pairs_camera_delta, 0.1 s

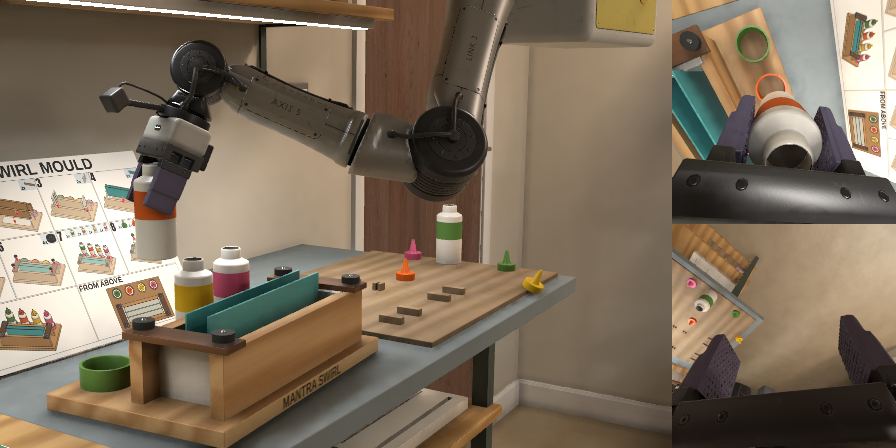R 505 -480 2019, 0 99 16, 92 -6 38, 94. L -235 -32 1138, -36 93 -7, -53 -14 84, 51. Base. Camera 388, 0 -99 -16

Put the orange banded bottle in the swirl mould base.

R: position x=+0 y=+0 z=+0 rotation rx=+0.0 ry=+0.0 rz=-0.1 | L: position x=-2 y=+31 z=-10 rotation rx=-0.6 ry=-1.0 rz=-0.2 grip=-9 | base forward=+0 left=+0 turn_left=+0.0
